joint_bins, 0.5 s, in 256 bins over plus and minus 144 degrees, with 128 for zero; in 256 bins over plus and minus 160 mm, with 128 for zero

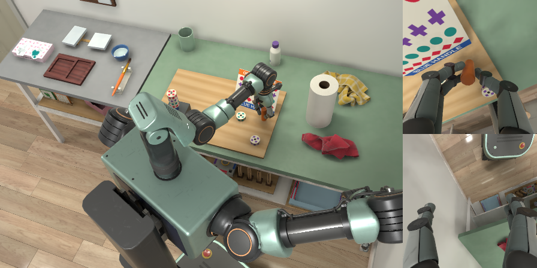R joints -46 136 124 91 -29 -37, 375 -358 153, 0 0 -100, 0 100 0, 126, tips 0 -75 146, 12 74 147, -12 74 147. L joints 42 -8 53 -6 -95 79, 622 165 73, 0 0 -100, -27 -96 0, 13, tips 0 15 145, 12 -16 147, -12 -13 146. Torso joints 720. Base. Camera -185 -492 1516, 33 45 -83, 68 -72 -12

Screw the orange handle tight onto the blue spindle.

128 128 128 128 128 128 255 128 128 128 128 128 128 128 128 128 119 138 147 136 118 137 0 128 125 127 128 130 127 128 130 127 128 128 128 128
